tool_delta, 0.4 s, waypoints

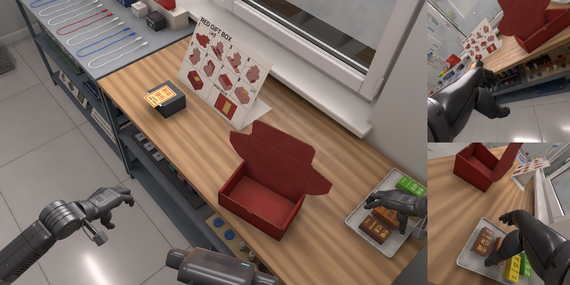R 511 1004 509, 4 100 3, -67 0 74, 96, tips 15 -12 123, 21 106 124, 4 106 125, -13 107 122, -28 104 102. L -275 944 495, 10 98 15, -55 18 -82, 65, tips 15 -7 124, 21 -86 126, 4 -86 125, -13 -87 122, -28 -90 109. Base. Camera 1115, -1 78 63, 100 1 0

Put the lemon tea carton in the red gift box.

R505503547500500500500t500500500i500500500m500500500r500499500l500500500 L500500500500500500501t500500500i500500500m500500500r500500500l500500500 B500500501
